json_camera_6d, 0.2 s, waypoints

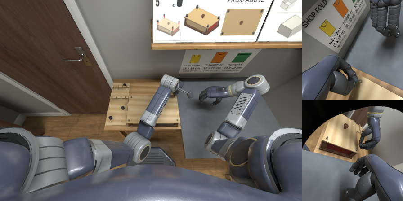R 336 12 657, 0 50 87, -92 -33 19, 42, tips 15 18 124, 21 75 126, 4 76 126, -13 76 122, -27 78 110. L 161 -46 710, 0 50 87, -59 70 -40, 0, tips 11 -39 122, 20 -42 120, 1 -67 128, -13 -51 122, -27 -53 109. Base. Head 0 60. Camera 724, 0 -50 -87
{"right": {"position": [0.336, 0.012, 0.657], "rotation": [-0.385, 0.801, -0.459, -0.923, -0.334, 0.191], "gripper": 0.042, "thumb": [0.015, 0.018, 0.124], "index": [0.021, 0.075, 0.126], "middle": [0.004, 0.076, 0.126], "ring": [-0.013, 0.076, 0.122], "little": [-0.027, 0.078, 0.110]}, "left": {"position": [0.161, -0.046, 0.710], "rotation": [0.810, 0.508, -0.294, -0.587, 0.704, -0.400], "gripper": 0.000, "thumb": [0.011, -0.039, 0.122], "index": [0.020, -0.042, 0.120], "middle": [0.001, -0.067, 0.128], "ring": [-0.013, -0.051, 0.122], "little": [-0.027, -0.053, 0.109]}, "base": [0.000, 0.000, 0.000], "head": [0.001, 1.048]}

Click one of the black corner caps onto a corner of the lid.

{"right": {"position": [0.336, 0.012, 0.657], "rotation": [-0.385, 0.801, -0.459, -0.923, -0.334, 0.191], "gripper": 0.042, "thumb": [0.015, 0.018, 0.124], "index": [0.021, 0.075, 0.126], "middle": [0.004, 0.075, 0.126], "ring": [-0.013, 0.075, 0.122], "little": [-0.027, 0.078, 0.110]}, "left": {"position": [0.161, -0.043, 0.711], "rotation": [0.810, 0.512, -0.287, -0.587, 0.716, -0.379], "gripper": 0.000, "thumb": [0.013, -0.054, 0.116], "index": [0.020, -0.042, 0.120], "middle": [0.004, -0.047, 0.118], "ring": [-0.013, -0.051, 0.122], "little": [-0.027, -0.053, 0.109]}, "base": [0.000, 0.000, 0.000], "head": [0.001, 1.048]}
